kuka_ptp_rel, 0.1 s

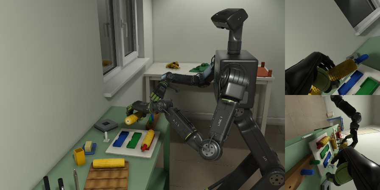R joints 23 47 -29 113 83 -54 -81, 463 -140 142, 59 23 -77, -19 97 14, 16, tips 15 25 124, 15 69 125, 6 43 74, -10 40 66, -22 39 59. L joints 16 27 -24 120 19 -51 16, 522 107 178, 50 -23 -83, -76 33 -55, 38, tips 15 -18 124, 21 -71 125, 4 -71 125, -13 -70 122, -28 -68 110. Torso joints 463. Base. Camera 231 1324 743, 19 -92 -34, -98 -19 -3

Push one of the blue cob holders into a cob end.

R: PTP_REL {A1 -1.40, A2 1.12, A3 0.02, A4 0.67, A5 -0.43, A6 0.64, A7 -1.67}
R: GRIP(16.2)
L: PTP_REL {A1 0.70, A2 1.10, A3 -2.01, A4 0.20, A5 -1.19, A6 1.62, A7 -3.10}
L: GRIP(22.7)
